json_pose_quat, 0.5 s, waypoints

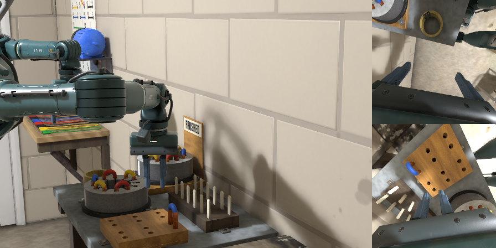R 433 -230 964, -1 0 -100, -92 39 1, 24. L 348 269 1047, 2 1 -100, -100 0 -2, 110. Base. Camera -1 -1438 1367, 39 90 -20, 92 -40 -2
{"right": {"position": [0.433, -0.230, 0.964], "rotation": [0.002, 0.551, -0.835, -0.002], "gripper": 0.024}, "left": {"position": [0.348, 0.269, 1.047], "rotation": [0.008, -0.707, 0.707, -0.003], "gripper": 0.110}, "base": [0.000, 0.000, 0.000]}

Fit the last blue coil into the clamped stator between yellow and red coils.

{"right": {"position": [0.447, -0.309, 0.957], "rotation": [0.002, 0.710, -0.704, 0.000]}}
